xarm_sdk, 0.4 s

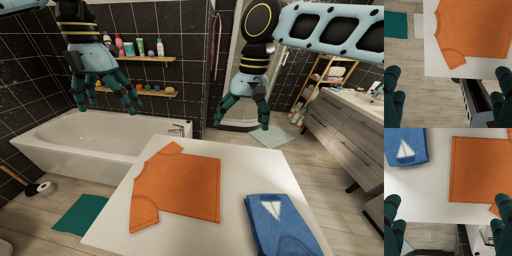R 470 -79 348, 0 0 -100, 0 100 0, 112, tips 19 -66 131, 19 66 131, -19 66 131, -19 -66 131. L 411 260 403, 0 0 -100, 0 -100 0, 112, tips 19 66 131, 19 -66 131, -19 -66 131, -19 66 131. Base. Head 8 36. Camera 143 15 550, 80 11 -59, 13 -99 0
right.set_servo_cartesian([469.9, -79.5, 348.4, -179.9, -0.2, -180.0])
right.set_gripper_position(850)
right.move_thumb(18.6, -65.8, 131.2)
right.move_index(18.6, 65.7, 131.2)
right.move_middle(-18.6, 65.7, 131.2)
right.move_ring(-18.6, -65.7, 131.2)
left.set_servo_cartesian([411.2, 260.0, 403.4, 179.9, 0.3, 0.0])
left.set_gripper_position(850)
left.move_thumb(18.6, 66.1, 131.0)
left.move_index(18.6, -66.1, 131.0)
left.move_middle(-18.6, -66.1, 131.0)
left.move_ring(-18.6, 66.1, 131.0)
base.move(0.0, 0.0, 0.0)
head.move(7.7, 35.9)

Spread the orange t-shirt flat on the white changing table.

right.set_servo_cartesian([468.2, -80.3, 349.3, -180.0, 0.0, -180.0])
left.set_servo_cartesian([409.5, 259.1, 404.3, 180.0, 0.1, 0.0])
base.move(46.1, 30.8, -3.4)
